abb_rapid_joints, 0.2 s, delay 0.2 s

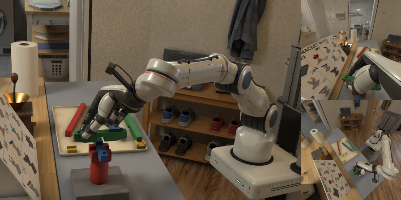R joints -29 47 37 -89 118 96, 803 168 190, 56 -11 -82, -18 -98 0, 4, tips 21 48 176, 23 83 178, 9 63 89, -14 60 80, -31 59 72. Torso joints 405. Base. Camera 1127 1222 709, -41 -84 -35, -91 41 7
MoveAbsJ [-28.6,46.6,37.0,-89.0,117.5,96.2], vmax, fine, tool0;
g_MoveTo 3.9;
Set_thumb [21.4,47.9,175.6];
Set_index [22.6,83.0,177.7];
Set_middle [9.5,63.2,88.8];
Set_ring [-13.9,60.0,79.7];
Set_little [-31.1,59.4,72.5];
Set_torso [404.7];
Set_base [0.0,0.0,0.0];

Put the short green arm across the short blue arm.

MoveAbsJ [-28.8,45.1,41.0,-87.8,114.8,100.1], vmax, fine, tool0;
g_MoveTo 0.0;
Set_thumb [23.5,67.8,169.0];
Set_index [25.7,63.5,170.3];
Set_middle [9.4,63.1,89.4];
Set_ring [-14.1,60.3,79.3];
Set_little [-30.6,59.4,72.5];
Set_base [-0.1,-0.2,0.0];
